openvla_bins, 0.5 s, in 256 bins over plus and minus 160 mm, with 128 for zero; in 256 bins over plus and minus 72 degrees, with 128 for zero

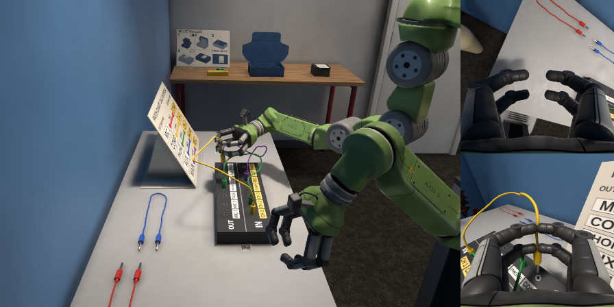R -33 -16 1228, -72 41 -56, -68 -32 66, 0, tips 18 -6 131, 18 7 131, -18 8 130, -18 -8 130. L 99 186 708, -52 76 39, -39 -61 69, 23, tips 18 20 130, 18 -20 130, -18 -20 131, -18 20 131. Base. Camera 678, 3 -90 -43

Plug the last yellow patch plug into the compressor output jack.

128 135 130 128 128 128 1 128 124 131 128 134 133 128 133 132 128 122 132 128 128 128 128 128 128 48 128 128 128 128 128 128 128 128 128 128 128 128 128 128 128
